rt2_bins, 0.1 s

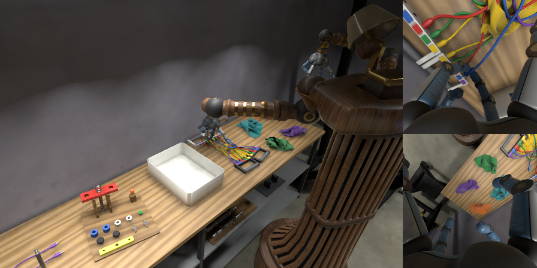R 569 -151 527, 0 0 -100, 88 47 0, 163, tips 0 -148 155, 79 1 179, 0 35 132, -80 0 179. L 640 530 88, 0 0 -100, -74 -67 0, 163, tips 0 149 155, 14 1 177, 0 -34 132, -15 -1 178. Base. Camera -899 1087 1170, 80 -25 -54, -27 -96 5

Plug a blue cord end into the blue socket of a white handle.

0 128 128 128 128 128 128 43 128 128 128 128 128 128 128 128 128 128 128 128 126 135 123 128 128 119 42 128 128 128 128 128 128 128 128 128 128 128 128 128 128 128
